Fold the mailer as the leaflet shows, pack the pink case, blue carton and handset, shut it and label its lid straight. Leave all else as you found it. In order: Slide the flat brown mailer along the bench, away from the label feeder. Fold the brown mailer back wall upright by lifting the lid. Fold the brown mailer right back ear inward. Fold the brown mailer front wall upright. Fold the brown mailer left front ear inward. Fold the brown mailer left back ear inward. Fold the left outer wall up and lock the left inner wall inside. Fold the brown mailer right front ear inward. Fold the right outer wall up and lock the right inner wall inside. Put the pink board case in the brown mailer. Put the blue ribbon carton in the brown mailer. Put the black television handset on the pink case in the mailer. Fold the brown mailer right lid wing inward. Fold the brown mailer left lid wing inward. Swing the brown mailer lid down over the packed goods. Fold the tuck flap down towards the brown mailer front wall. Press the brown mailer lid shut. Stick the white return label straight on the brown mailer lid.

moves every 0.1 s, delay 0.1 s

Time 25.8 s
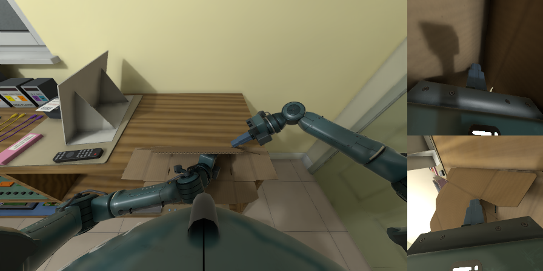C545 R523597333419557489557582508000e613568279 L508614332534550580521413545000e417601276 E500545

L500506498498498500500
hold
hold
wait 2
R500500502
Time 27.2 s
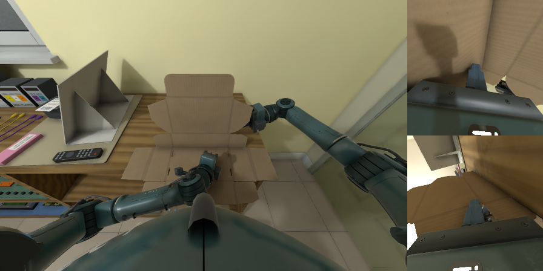C545 R523592355405524481524597504000e594574293 L508613332532550581518413546000e419604274 E500545

R500512527499509507500
R500512521500509502500
R500510516500508500500
R501509512500506500500
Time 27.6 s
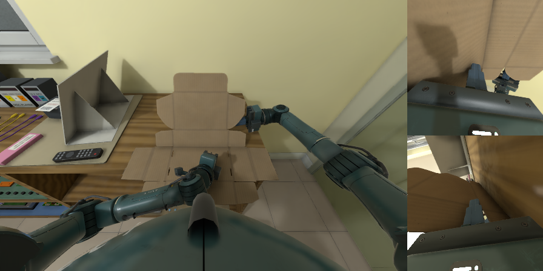C545 R523596365402517493517598501000e588577295 L508613332532550581518413546000e419604274 E500545

R500505507
R500502503
hold
hold
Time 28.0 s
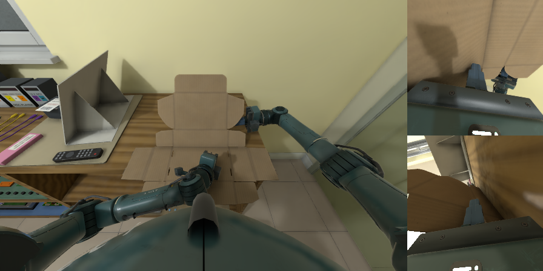C545 R523597367402517495517599501000e587577296 L508613332532550581518413546000e419604274 E500545

R511510497500502499500
R522520493500504497500
R524524492500504488500
R521523492500503479500e528488488
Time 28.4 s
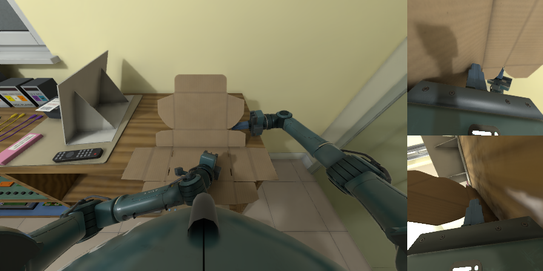C545 R529603365402522499522598500000e590578293 L507613332532550581518413546000e419604274 E500545

R519521491500503474500
R517517490499503474500
R511503484499503483500
R505487477500503494500
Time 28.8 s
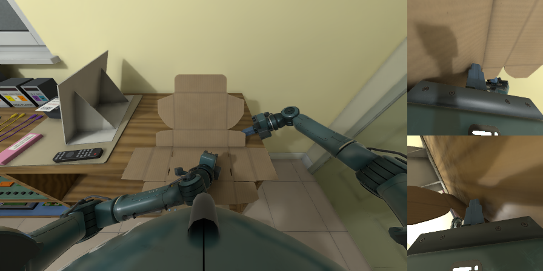C545 R537610359418557504556582497000e605571286 L508613332532550581518413546000e419604274 E500545

R500481474500503499500
R494479475500504500500
R485482477500504500500
R478486480500504501500
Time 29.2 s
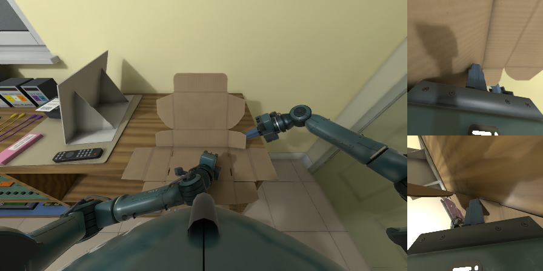C545 R535603349419558509558581495000e613568278 L508613332532550581518413546000e419604274 E500545

R472492484500505501500
R469498488499505500500e499497503
R468505494499504500500e494500508
R469511499500505501500
